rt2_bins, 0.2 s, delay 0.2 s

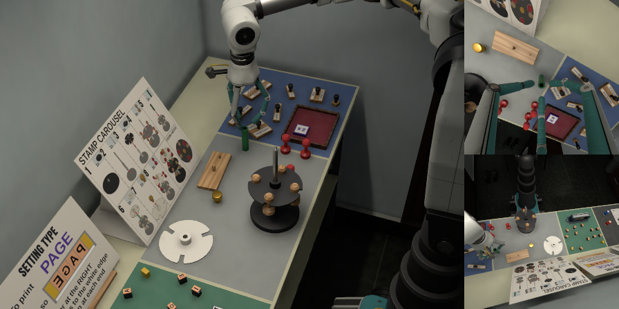R 558 -250 106, 0 0 -100, -1 -100 0, 38, tips 0 -25 200, 22 13 200, -22 13 200. Base. Camera 74 830 1140, 31 -64 -70, -91 -40 -4

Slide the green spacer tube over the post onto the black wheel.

0 128 129 124 128 128 128 214 128 132 128 125 126 128 131 126 128 128 128 128
